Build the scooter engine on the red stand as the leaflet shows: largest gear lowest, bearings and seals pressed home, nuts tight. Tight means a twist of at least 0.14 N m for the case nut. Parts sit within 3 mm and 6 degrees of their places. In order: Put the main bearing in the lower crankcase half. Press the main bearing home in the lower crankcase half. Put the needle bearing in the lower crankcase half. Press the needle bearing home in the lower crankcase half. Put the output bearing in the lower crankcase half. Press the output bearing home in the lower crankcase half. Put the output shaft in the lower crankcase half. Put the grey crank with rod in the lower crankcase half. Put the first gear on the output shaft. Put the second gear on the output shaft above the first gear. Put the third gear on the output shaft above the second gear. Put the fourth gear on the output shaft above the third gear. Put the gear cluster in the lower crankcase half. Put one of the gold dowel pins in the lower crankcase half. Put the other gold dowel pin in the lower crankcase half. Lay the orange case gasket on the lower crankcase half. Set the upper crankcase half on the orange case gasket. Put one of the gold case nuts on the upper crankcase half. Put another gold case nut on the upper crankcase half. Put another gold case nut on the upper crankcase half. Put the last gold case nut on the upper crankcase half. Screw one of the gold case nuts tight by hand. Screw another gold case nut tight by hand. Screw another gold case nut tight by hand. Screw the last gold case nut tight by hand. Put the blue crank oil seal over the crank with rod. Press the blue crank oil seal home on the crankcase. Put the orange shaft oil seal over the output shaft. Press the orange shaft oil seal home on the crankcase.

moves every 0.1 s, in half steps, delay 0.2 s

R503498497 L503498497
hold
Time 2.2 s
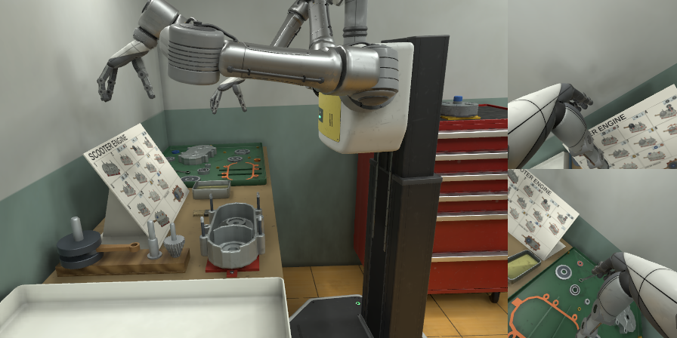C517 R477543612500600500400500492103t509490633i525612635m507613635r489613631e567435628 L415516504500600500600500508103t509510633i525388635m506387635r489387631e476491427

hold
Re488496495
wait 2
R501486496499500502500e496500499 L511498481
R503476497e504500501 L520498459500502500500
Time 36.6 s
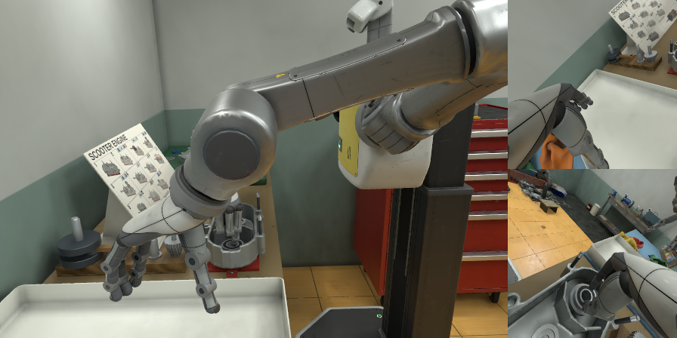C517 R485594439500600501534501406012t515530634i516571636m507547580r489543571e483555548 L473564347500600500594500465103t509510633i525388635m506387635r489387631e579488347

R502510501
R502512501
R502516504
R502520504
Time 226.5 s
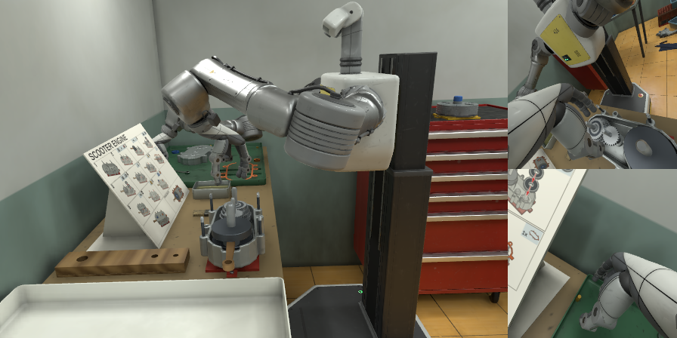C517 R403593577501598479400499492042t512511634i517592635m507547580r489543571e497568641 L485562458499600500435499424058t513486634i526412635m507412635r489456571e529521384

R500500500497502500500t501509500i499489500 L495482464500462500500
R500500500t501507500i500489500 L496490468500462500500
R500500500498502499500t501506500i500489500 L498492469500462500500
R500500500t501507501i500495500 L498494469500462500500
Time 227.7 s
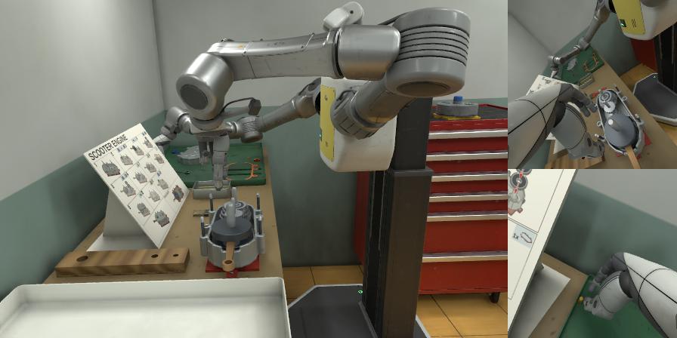C517 R402595576501597475400500496000t517539632i518562633m507547579r489543570e497570640 L481555430500600500518500402058t513486634i526412635m507412635r489456571e566493382

R502500501 L495498445500462500500
L493498444500462500500
Rt500499500i500501500 L493498444499462502500
L495498445499462502500e519486509
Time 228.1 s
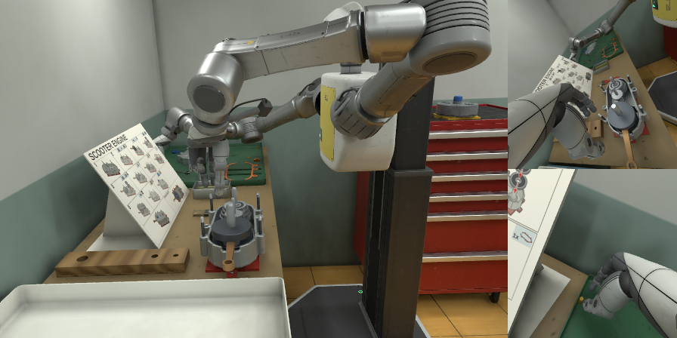C517 R402595576500597475400500497009t515532635i516569636m507547580r490543571e498570640 L479555418500600500545500411058t513486634i526412635m507412635r489456571e572486386

L495498445498462499500e518488507
L495496445498462499500
L495496445499462502500
L493498447499462502500
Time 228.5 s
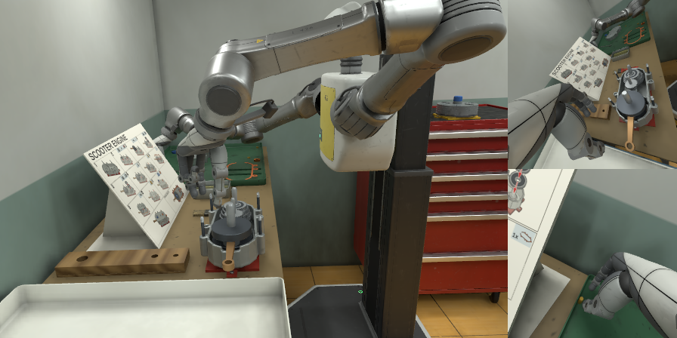C517 R402595575500597475400500497010t515532635i516569636m507547580r490543571e498570640 L478555407500600500565500424058t513486634i526412635m507412635r489456571e576484387

L495498445499460502500
L493498447499462502500
L495496451500464500500
L496498456498468499500
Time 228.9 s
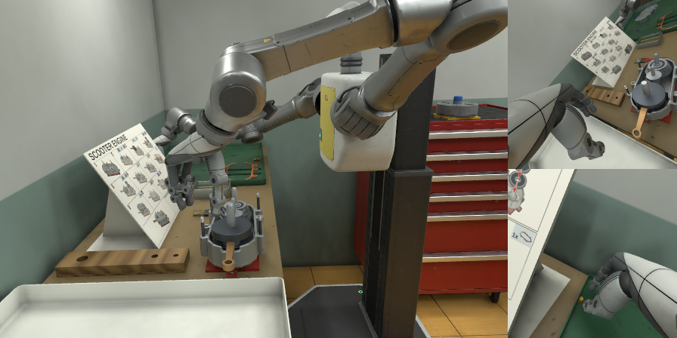C517 R402595575500597475400500497010t515532635i516569636m507547580r490543571e498570640 L476555393500600500586500449058t513486634i526412635m507412635r489456571e579479391

L497498460497472500500
R502498501 L498496469499478502500
L498496477499484502500
L500498484500488500500
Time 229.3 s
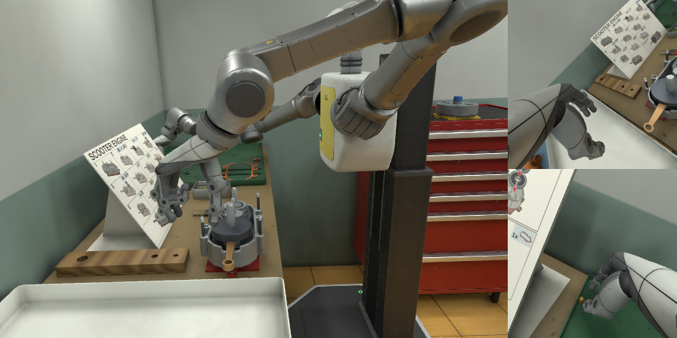C517 R402595575500597475400500497010t515532635i516569636m507547580r490543571e498570640 L475555385500600500595500468058t513486634i526412635m507412635r489456571e578476392

L501498490500492500500
L502498494
L501498498497498500500
hold
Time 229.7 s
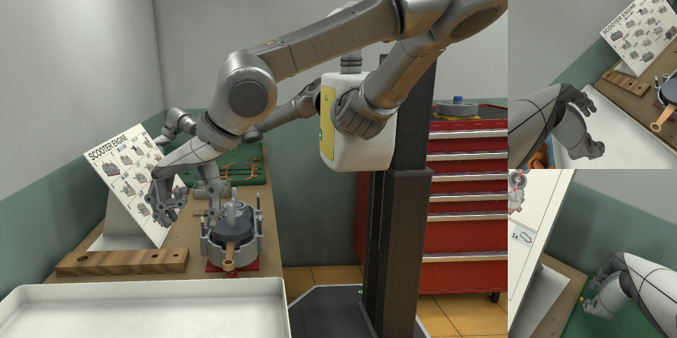C517 R402595575500597475400500497010t515532635i516569636m507547580r490543571e498570640 L474555382500600501596500474058t513486634i526412635m507412635r489456571e578476392

L503496503
R502500501
R503508497498504499500
R502522491498508499500
